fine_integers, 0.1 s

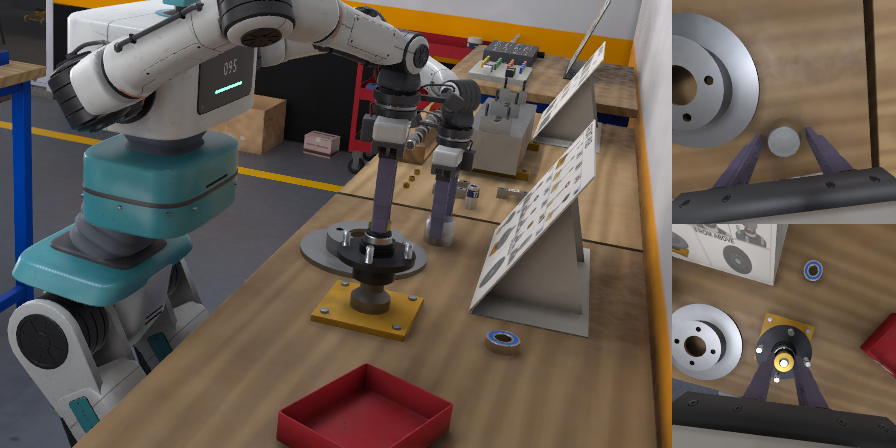R 433 -36 160, 0 -1 -100, 17 -98 1, 34. L 463 344 34, 0 0 -100, 0 100 0, 78. Base. Camera 733 -1310 625, -26 90 -35, 94 31 10
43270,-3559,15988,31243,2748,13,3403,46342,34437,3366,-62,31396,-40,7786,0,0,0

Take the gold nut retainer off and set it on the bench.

43270,-3560,17388,31246,2748,12,1965,46342,34437,5366,-66,31395,-42,7786,17,5,2
